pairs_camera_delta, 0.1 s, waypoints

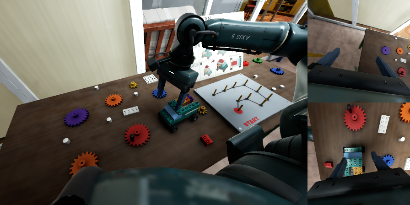R 51 -11 419, -15 75 64, -66 -56 50, 74. L -509 5 77, -25 21 94, 90 -31 31, 110. Base. Head -26 46. Camera 399, 0 -70 -72

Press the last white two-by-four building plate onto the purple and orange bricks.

R: position x=-21 y=-4 z=+3 rotation rx=+2.1 ry=-5.9 rz=-6.0 | L: position x=+0 y=+1 z=+0 rotation rx=-0.9 ry=+0.3 rz=-0.3 | base forward=+0 left=+0 turn_left=+0.0 | head pan=+0.1 tilt=+0.0
